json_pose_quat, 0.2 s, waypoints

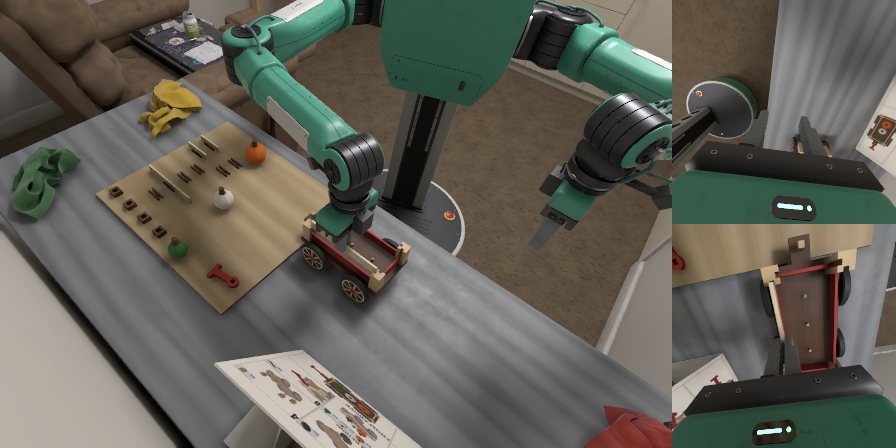R 689 -56 116, 0 0 -100, -93 36 0, 4. L 620 265 230, 1 -2 -100, 93 -37 1, 46. Camera 1125 46 724, -61 -17 -78, -34 94 6
{"right": {"position": [0.689, -0.056, 0.116], "rotation": [0.001, 0.567, -0.823, -0.001], "gripper": 0.004}, "left": {"position": [0.620, 0.265, 0.230], "rotation": [0.010, 0.827, 0.562, -0.003], "gripper": 0.046}}

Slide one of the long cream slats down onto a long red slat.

{"right": {"position": [0.688, -0.056, 0.116], "gripper": 0.000}}
